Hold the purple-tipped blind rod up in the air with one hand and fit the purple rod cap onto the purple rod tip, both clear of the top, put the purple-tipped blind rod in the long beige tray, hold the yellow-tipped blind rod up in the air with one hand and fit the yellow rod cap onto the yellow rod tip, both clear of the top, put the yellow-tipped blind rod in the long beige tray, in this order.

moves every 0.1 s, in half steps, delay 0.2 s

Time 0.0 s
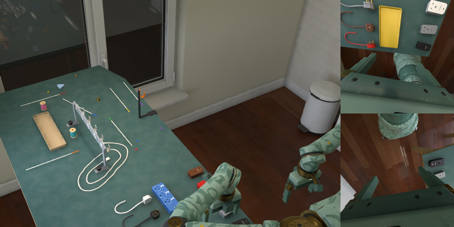C539 R630797493500600499410500457110e692720525 L553793464500600500590500544110e512730406

hold
R500498500 L501498498
Re501502503 Le497504501
R501498498e500508504 L500496500e496512500
Re501512507 Le495518502
Re501514509 Le494518504
Re501516509 Le494520504
Re499514508 Le494520504
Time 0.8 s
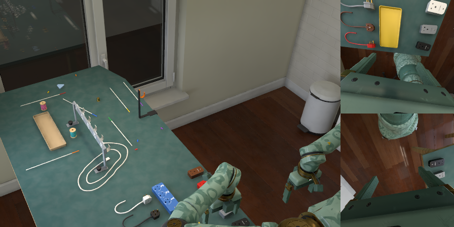C539 R630796493500600499410500457110e692723527 L553793464500600500590500544110e511733406

Re499512508 L500500500e494520504
R501502498e499512506 Le496516505
Re498510504 L500500500
hold
hold
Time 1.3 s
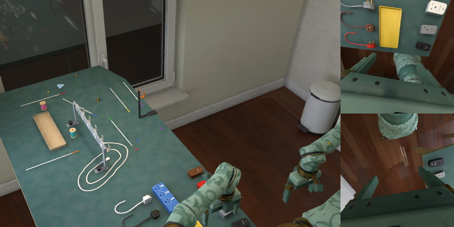C539 R630796493500600499410500457110e692726528 L553793464500600500590500544110e510738407

hold
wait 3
L503500499
B502499501
B503498502
B503497503
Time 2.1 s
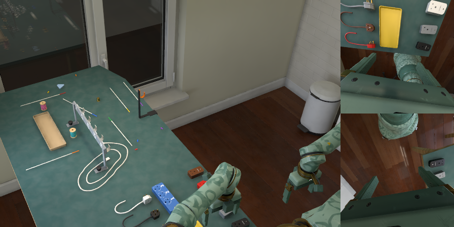C539 R630796493500600499410500457110e691726529 L553793464500600500590500544110e510738407

B505496503
B506496504
B507495505
B508494505
B509494506
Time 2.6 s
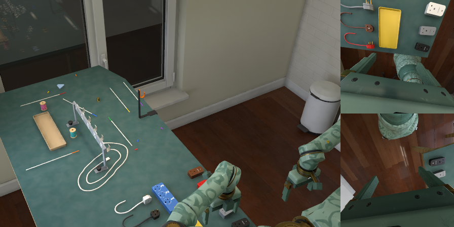C539 R629797496500600499410500456110e690726533 L553793466500600500589500545110e511738409

B510493507
B511492508
B512491508
B512490508
B513490510
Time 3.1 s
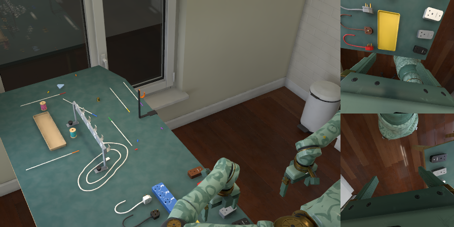C539 R628797502500600499412500453110e688726541 L552793470500600500588500548110e512738412

B515489511
B516488511
B517488511
B518487512
B518487513
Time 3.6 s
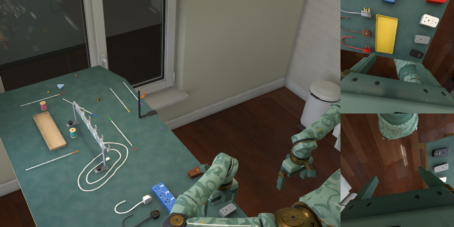C539 R626797511501600499414500450110e685726553 L552793476500600500586500551110e514738417

B519486513
B520485513
B521485514
B522484515
B522484515
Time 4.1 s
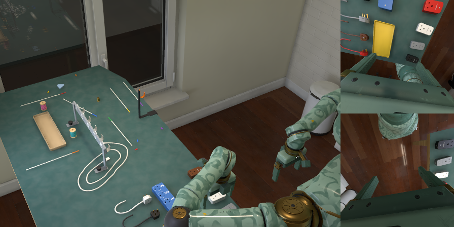C539 R624797522501600499416500446110e681726565 L551793483500600500584500555110e516738421

B523484516
B524483517
B524482517
B525482517
B526482517
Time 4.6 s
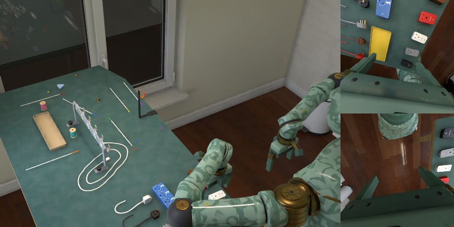C539 R619797537501600499420500440110e672726585 L549793494500600500580500560110e518738430

B526481517
B526480518
B527480519
B528480519
B528480519
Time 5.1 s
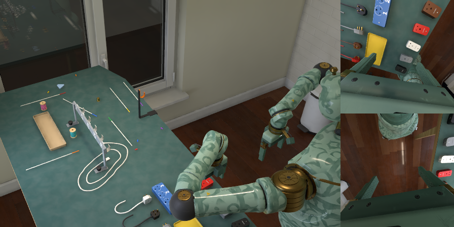C539 R613797552501600499424500435110e662726604 L546793504500600500575500566110e520738439

B528480519
B528480519
B529479520
B529479520
B529479520
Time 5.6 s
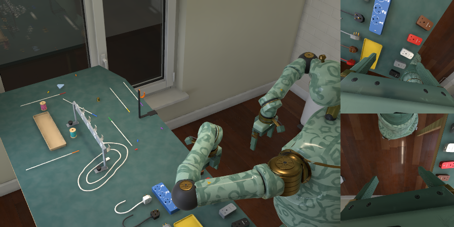C539 R606797568501600499429500429110e651726624 L542793515500600500570500571110e521738448

B530479520
B530479520
B529478520
B530478521
B530479521
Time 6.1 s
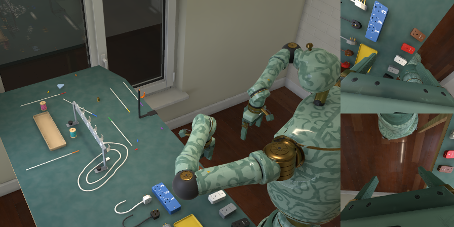C539 R596797584501600499435500424110e637726644 L537793527500600500565500576110e521738458

B530479520
B530479520
B529479520
B529478520
B530478520
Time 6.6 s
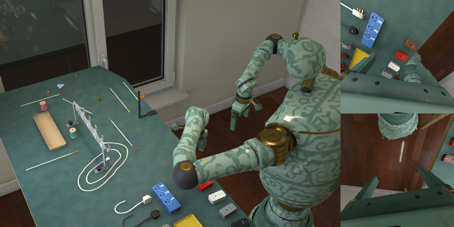C539 R585797600501600500441500419110e621726662 L531793538500600500558500581110e521738468

B529479520
B529480520
B529480520
B528480519
B527480519
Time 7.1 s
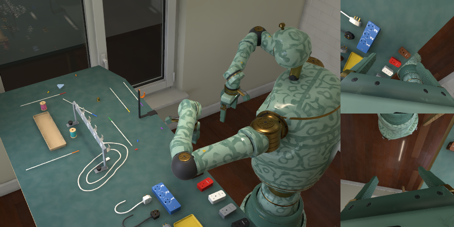C539 R574797614501600500448500415110e605726679 L525793548500600500552500586110e520738478

B527480519
B527480518
B527481518
B526482518
B525482517
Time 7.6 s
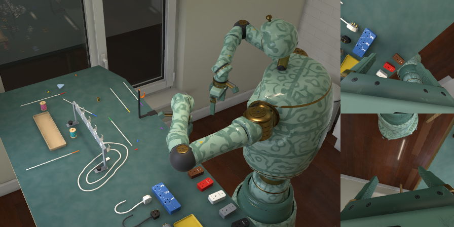C539 R562797627501600500454500411110e588726694 L518793557500600500545500589110e518738487

B525482517
B524482516
B523483516
B523484516
B522484515
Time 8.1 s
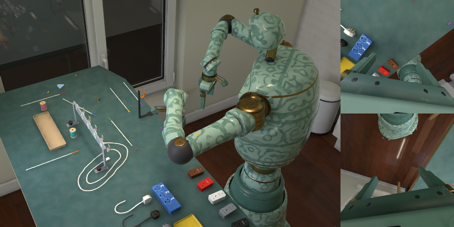C539 R551797638501600500460500408110e573726706 L511793565500600500539500592110e516738495

B521484515
B521485514
B520486513
B519486513
B518486513
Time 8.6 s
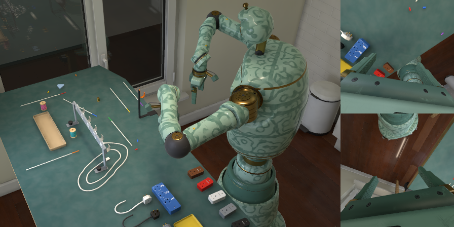C539 R540797646501600500465500406110e558726715 L505793572500600500534500594110e514738501

B517487512
B516488511
B515489510
B515490510
B514490510
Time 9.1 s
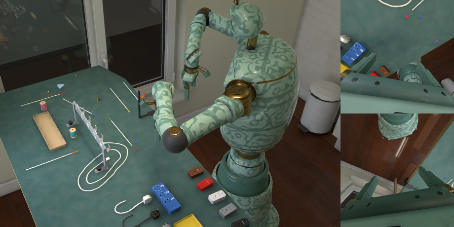C539 R531797653501600500470500405110e547726722 L500793577500600500529500596110e512738507

B513490509
B511491508
B510493507
B510493506
B509493506
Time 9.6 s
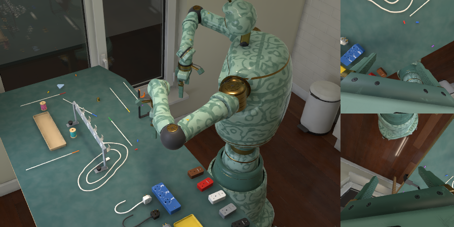C539 R524797657501600500473500404110e538726727 L495793580500600500526500597110e510738510

B507495505
B506496504
B506496504
B505496503
B503497502
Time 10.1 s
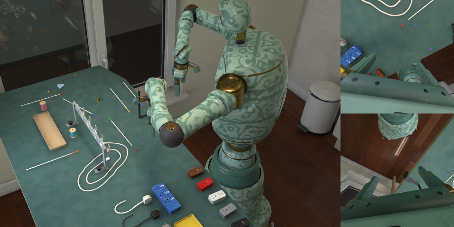C539 R520796659501600500475500403110e532726730 L493793582500600500524500597110e509738513

B502499502
R503498499
hold
hold
hold
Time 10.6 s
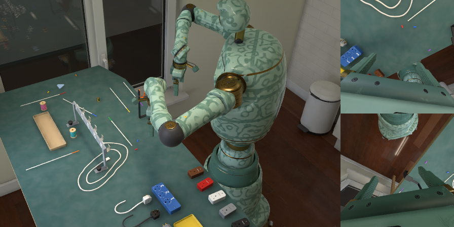C539 R519797660501600500476500403110e531726730 L492793582500600500524500597110e509738513

R499500502500508500460 L501502503500502500460
R495502502500518500460 L501506507500504500460
R490506504500534500460 L505508515500506500460
R484508506500548500460 L506510522500510500460
R482508507500554500466 L504512526500510500466
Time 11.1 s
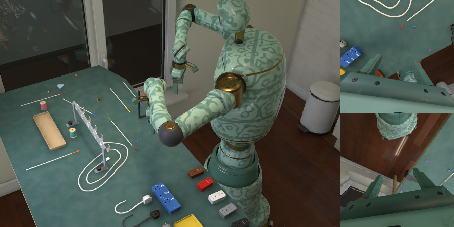C539 R518797661501600500466500406059e531728731 L492794584500600500526500597059e507739515

R479506508499556502500 L502512525500510500500
R477508508499556502500 L504512526500510500500
R476508510500554500500 L506512527500508500500
R474508511500554500500 L504512526502508501500
R472508510499554502500 L504512526502508501500
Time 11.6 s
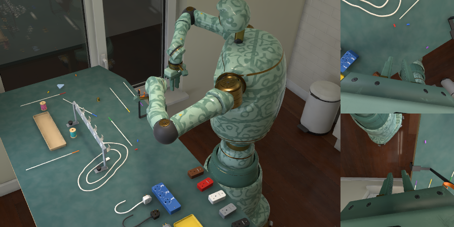C539 R512800663501600500423500436024e532733732 L493797591500600499535501594024e502741521

R472508510499554502500 L506512527500508500500
R471508512500556500500 L505510528500508500500
R470508513500556500500 L504510528500508500500
R471510512499554502500 L504512526500508500500
R469510511499554502500 L504510526500506500500
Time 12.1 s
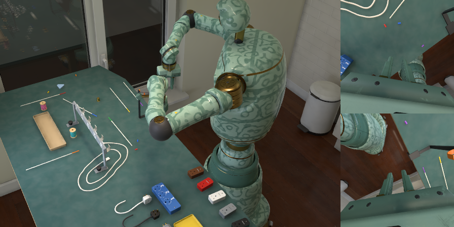C539 R504802666501600499401501485024e533737733 L494801598500600500542500591024e498744528

R469508513500554500500e501524498 L504510526502506501500
R469508513500554500500 L506512527502508501500
R469510513499554502500 L506512527500508500500
R467510512499556502500 L504510526500508500500
R469510513500556500500 L504512526500506500500
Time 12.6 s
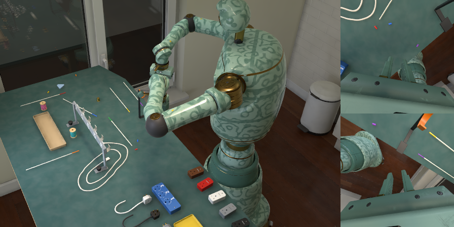C539 R496805670501600499405501532024e533742732 L495804605500600500547500588024e495746533

R469510513500554500500 L504512526500506500500
R469510513500554500500 L504512526500508500500
R469510513502554501500 L507514525502508501500
R469510511501554503500 L505514524502506501500
R469512511499556502500 L503514523500508500500
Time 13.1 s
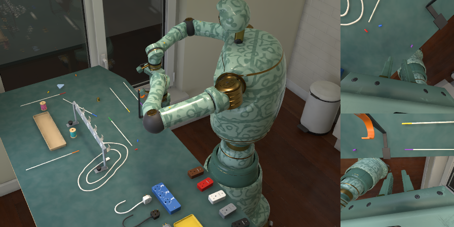C539 R486808674501600499440501580024e532747730 L497808613500600500554500584024e492748542

R471512512500556500500 L505514524500508500500
R473514512500554500500 L505516524500508500500
R474514511499554502500 L503518523500508500500
R475514509499554502500 L504518521500508500500e494500524
R476516510500554500500 L505520519502508501500e495498522
